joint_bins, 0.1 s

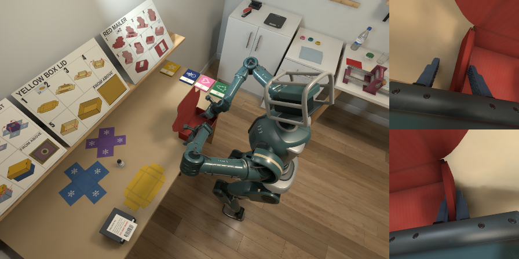R joints 95 32 -116 119 -136 71 -79, 479 -106 826, 60 -1 -80, -1 -100 0, 9. L joints 107 32 -123 120 -120 64 -81, 463 124 844, 48 3 -88, 4 -100 -1, 56. Torso joints 317. Base. Camera 168 716 1957, 22 -51 -83, -88 -48 6

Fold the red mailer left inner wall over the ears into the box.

128 128 128 128 128 128 128 0 127 128 127 128 123 128 132 130 128 128 128 128
